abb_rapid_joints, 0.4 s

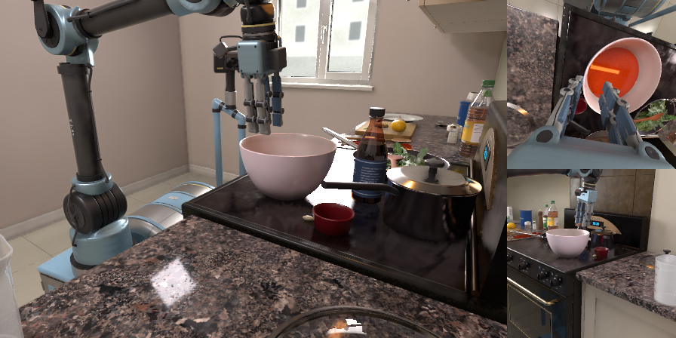R joints -86 3 82 10 90 5, 257 562 211, -19 1 -98, -97 17 19, 40. Camera 857 798 320, -87 -38 -32, -40 92 0
MoveAbsJ [-85.8,2.6,82.3,10.2,89.9,5.4], vmax, fine, tool0;
g_MoveTo 39.7;

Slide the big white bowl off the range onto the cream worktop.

MoveAbsJ [-83.8,3.8,84.4,10.6,90.8,-4.1], vmax, fine, tool0;
